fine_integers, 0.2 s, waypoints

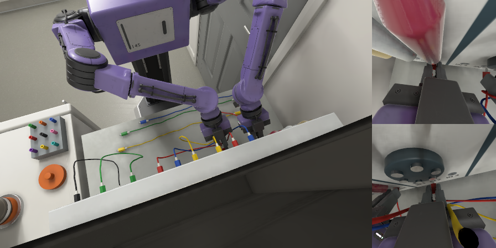R 610 118 111, 64 15 -75, -2 -98 -21, 12. L 628 249 113, 64 14 -76, -3 -98 -20, 12. Base. Camera 717 -67 776, -34 13 -93, 34 94 0
61040,11777,11123,-27659,1395,-10033,1226,62761,24902,11302,-27845,1416,-9985,1225,0,0,0

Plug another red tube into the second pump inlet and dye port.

61041,11775,11129,-27659,1392,-10040,258,62560,24868,11380,-27841,1404,-9971,2525,9,0,-7
